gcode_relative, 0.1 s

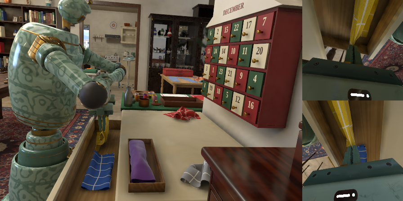R 334 -141 747, 7 1 -100, 100 1 7, 4. L 330 109 744, 6 20 -98, -100 2 -6, 3. Base. Camera 443 -1159 1118, 12 97 -21, 99 -11 6

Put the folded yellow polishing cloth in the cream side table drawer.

T1 G91 G1 X6.1 Y0.1 Z-5.7 A-0.2 B-2.1 C0.0 S0.0
T2 G91 G1 X6.5 Y0.1 Z-6.1 A1.9 B-2.1 C-0.5 S5.0
